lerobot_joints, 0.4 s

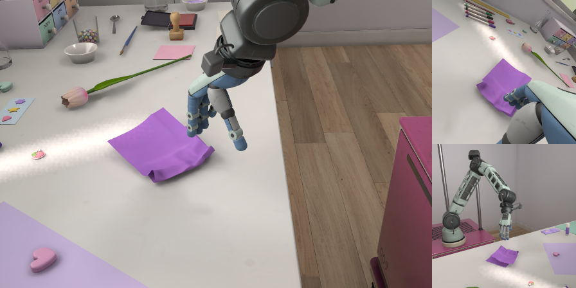R joints -82 30 -67 113 6 40 63, 770 154 827, -9 16 -98, 70 -69 -17, 81, tips 13 -11 103, 18 88 105, 3 90 105, -10 90 102, -23 85 87. Camera 732 734 1182, 6 -84 -54, -100 -4 -4
{"j1.pos": -82.3, "j2.pos": 30.0, "j3.pos": -67.2, "j4.pos": 113.5, "j5.pos": 5.9, "j6.pos": 40.0, "j7.pos": 63.4, "grip.pos": 100, "thumb_x.pos": 12.6, "thumb_y.pos": -10.5, "thumb_z.pos": 103.2, "index_x.pos": 17.6, "index_y.pos": 87.5, "index_z.pos": 104.8, "middle_x.pos": 3.0, "middle_y.pos": 89.6, "middle_z.pos": 105.5, "ring_x.pos": -10.2, "ring_y.pos": 90.0, "ring_z.pos": 102.0, "little_x.pos": -23.2, "little_y.pos": 85.0, "little_z.pos": 87.3}

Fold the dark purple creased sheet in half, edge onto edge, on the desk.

{"j1.pos": -83.4, "j2.pos": 33.4, "j3.pos": -69.9, "j4.pos": 111.6, "j5.pos": 8.4, "j6.pos": 45.8, "j7.pos": 71.5, "grip.pos": 100, "thumb_x.pos": 12.7, "thumb_y.pos": -10.6, "thumb_z.pos": 103.4, "index_x.pos": 17.6, "index_y.pos": 89.3, "index_z.pos": 104.6, "middle_x.pos": 3.1, "middle_y.pos": 88.9, "middle_z.pos": 105.4, "ring_x.pos": -10.2, "ring_y.pos": 89.9, "ring_z.pos": 102.0, "little_x.pos": -24.0, "little_y.pos": 87.7, "little_z.pos": 85.5}
